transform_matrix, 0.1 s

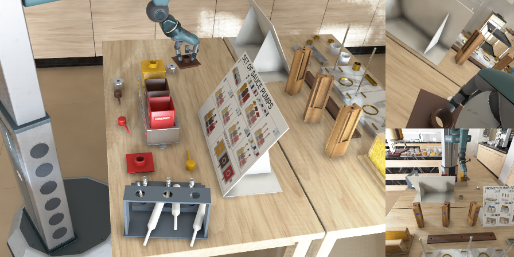R 496 -141 974, 8 11 -99, 86 -51 1, 17, tips 15 24 124, 15 67 125, 7 45 63. Base. Camera -341 -1156 1723, 51 58 -64, 78 -62 7
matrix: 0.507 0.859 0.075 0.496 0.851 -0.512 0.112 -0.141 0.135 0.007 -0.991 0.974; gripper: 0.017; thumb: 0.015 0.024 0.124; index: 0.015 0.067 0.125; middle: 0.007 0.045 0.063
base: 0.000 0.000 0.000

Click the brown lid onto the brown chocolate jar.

matrix: 0.566 0.821 0.075 0.444 0.814 -0.571 0.105 -0.159 0.129 0.001 -0.992 0.989; gripper: 0.002; thumb: 0.016 0.034 0.122; index: 0.016 0.057 0.123
